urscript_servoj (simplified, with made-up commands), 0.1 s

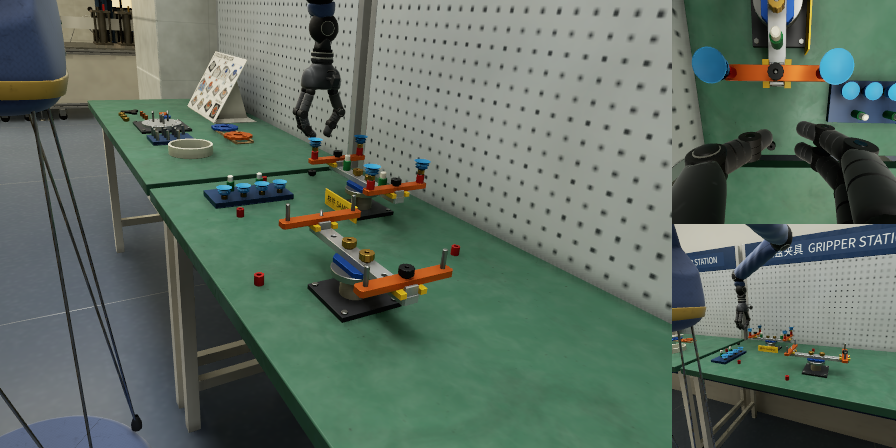R joints 96 0 -112 79 -70 10 -9, 784 175 161, 0 -1 -100, -100 2 0, 29, tips 0 -26 176, 15 25 178, -15 25 178. Torso joints 838. Base. Camera 152 -1046 446, 46 80 -38, 88 -48 6
servoj([1.6725, -0.0042, -1.9624, 1.3787, -1.2143, 0.1675, -0.1588])
rq_move(206)
set_thumb([0.000, -0.026, 0.176])
set_index([0.015, 0.025, 0.178])
set_middle([-0.015, 0.025, 0.178])
set_torso([0.838])
set_base([0.000, 0.000, 0.0000])

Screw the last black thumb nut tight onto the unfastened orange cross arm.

servoj([1.6234, -0.0980, -2.0150, 1.2445, -1.1622, 0.1755, -0.3433])
set_torso([0.842])
